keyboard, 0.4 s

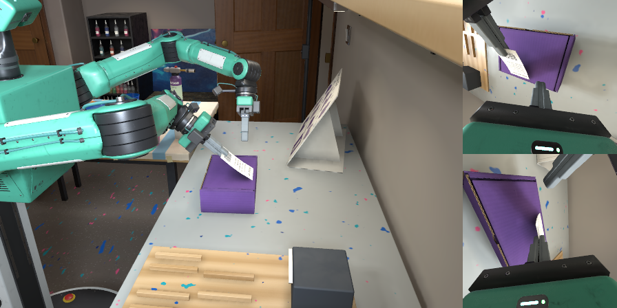R -32 456 1011, 74 67 -6, 67 -74 -6, 0. L 33 450 1113, -4 91 -42, 9 42 90, 0. Base. Camera 598, -1 41 91, 100 2 0

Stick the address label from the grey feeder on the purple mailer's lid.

R> a14 f30 w1 x1 L> a2 f29 s75 j1
